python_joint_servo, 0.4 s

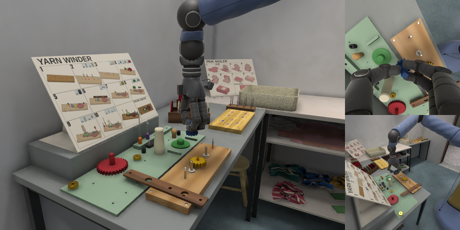R joints -10 115 -5 107 -69 20 -26, 549 -713 101, -3 1 -100, -73 68 3, 1, tips 0 -14 158, 15 9 159, -15 11 160. Torso joints 569. Base. Camera 320 -13 373, 38 -88 -29, -92 -39 0
arm.servo_j([-0.168, 2.006, -0.089, 1.866, -1.205, 0.348, -0.448])
arm.gripper.move(0.001)
arm.move_thumb(0.000, -0.014, 0.158)
arm.move_index(0.015, 0.009, 0.159)
arm.move_middle(-0.015, 0.011, 0.160)
torso.move(0.569)
base.move(0.000, 0.000, 0.000)

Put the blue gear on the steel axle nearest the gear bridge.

arm.servo_j([-0.102, 2.029, -0.082, 2.082, -1.183, 0.334, -0.063])
arm.gripper.move(0.000)
arm.move_thumb(0.000, -0.004, 0.152)
arm.move_index(0.015, 0.002, 0.155)
arm.move_middle(-0.015, 0.001, 0.155)
torso.move(0.568)
